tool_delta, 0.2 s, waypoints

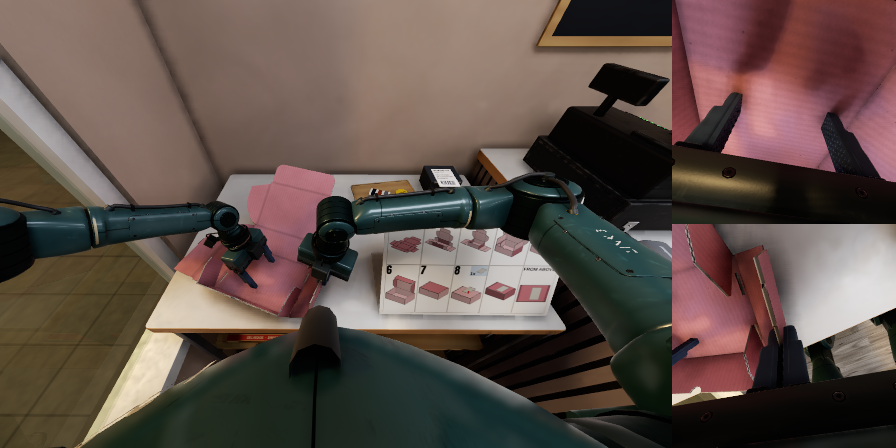R -31 466 266, -14 99 5, 93 15 -35, 2. L -212 558 342, 23 97 -9, 35 0 94, 79. Base. Head -4 47. Camera 574, 0 73 69, 100 0 0

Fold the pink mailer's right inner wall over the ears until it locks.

R501481491492499499498 L504499518501500500501 B500500500
